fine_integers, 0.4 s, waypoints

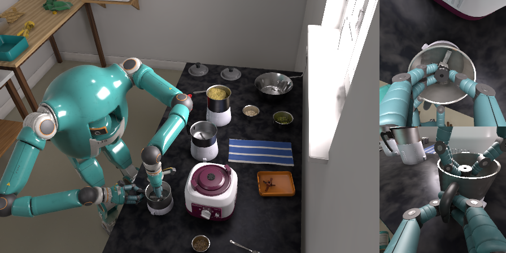R 450 -72 49, 38 83 -42, 91 -43 -1, 0, tips 0 3 141, 12 0 143, -12 -1 143. L 518 -42 82, -1 0 -100, 83 -56 -1, 17, tips 0 18 144, 12 -17 146, -12 -17 146. Base. Camera 1244 -508 1244, -53 49 -69, 72 69 -6
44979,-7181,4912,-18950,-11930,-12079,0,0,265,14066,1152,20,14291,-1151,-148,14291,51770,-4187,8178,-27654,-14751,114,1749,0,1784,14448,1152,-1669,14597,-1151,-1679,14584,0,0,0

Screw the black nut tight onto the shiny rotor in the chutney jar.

44958,-7185,4911,-18937,-11948,-12066,0,0,1379,13440,1151,-798,13909,-1151,-1069,13872,51604,-4256,8171,-31312,-2003,107,242,0,-163,13597,1152,-111,13988,-1152,-280,14084,-4,1,-3
